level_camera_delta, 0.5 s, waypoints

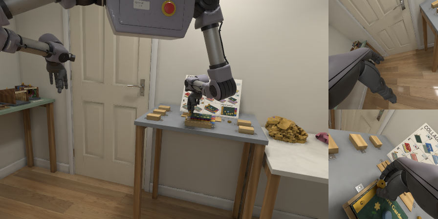R 193 324 1328, 2 100 -1, -15 1 99, 27, tips 15 25 124, 22 68 125, 5 68 125, -11 40 63, -27 38 58. L -474 184 1019, 0 100 0, 26 0 -97, 96, tips 15 12 123, 26 -105 124, 5 -106 125, -16 -106 122, -40 -102 103. Base. Camera 400, 2 24 97, 100 -7 0

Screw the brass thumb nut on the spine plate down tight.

R500500499500372502501t500501500i500499500m500500500r500500502l500500501 L500500500500500500500 B500500500
